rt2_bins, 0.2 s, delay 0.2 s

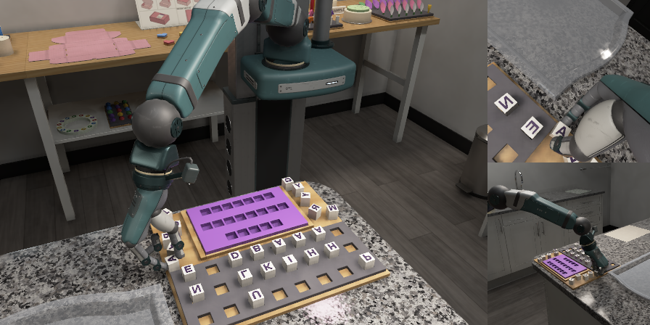R 615 -447 34, 13 41 -90, 23 -90 -37, 9, tips 15 29 125, 15 61 126, 6 44 72. Base. Camera 1143 -484 561, -80 26 -54, 31 95 0

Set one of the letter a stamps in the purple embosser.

0 128 130 141 127 130 135 255 128 127 128 128 128 128 128 128 128 128 128 128
